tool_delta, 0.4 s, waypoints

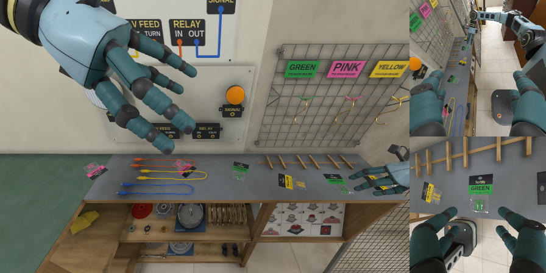R 534 446 319, -33 90 29, 94 35 0, 66, tips 19 -41 131, 19 41 131, -19 41 131, -19 -41 131. L -34 87 194, 77 63 8, 2 9 -100, 112, tips 19 66 131, 19 -66 131, -19 -66 131, -19 66 131. Base. Head 0 37. Camera 516, 0 61 80, 100 0 0

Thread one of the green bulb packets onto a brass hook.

R546470519443508491500t500501500i500500500m500501500r500500500 L500500501500500500500 B500500500
